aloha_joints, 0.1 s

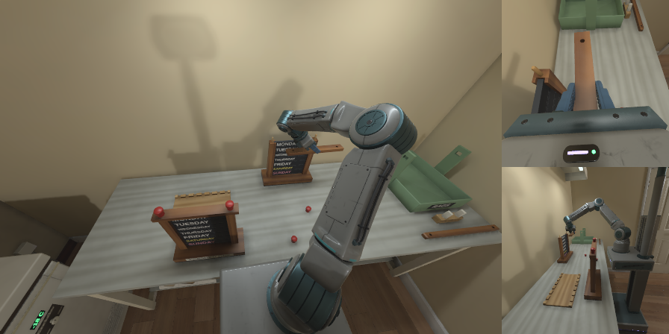R joints 47 43 56 97 -83 84 -58, 580 -251 303, 0 -72 -69, -100 -3 3, 35. Torso joints 606. Base. Camera 4 138 800, 70 -10 -71, -14 -99 0
[0.827, 0.758, 0.970, 1.690, -1.445, 1.469, -1.013, 0.32, 0.606, 0.000, 0.000, 0.000]

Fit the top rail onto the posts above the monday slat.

[0.719, 0.764, 0.959, 1.539, -1.409, 1.569, -1.055, 0.00, 0.605, 0.000, 0.000, 0.000]
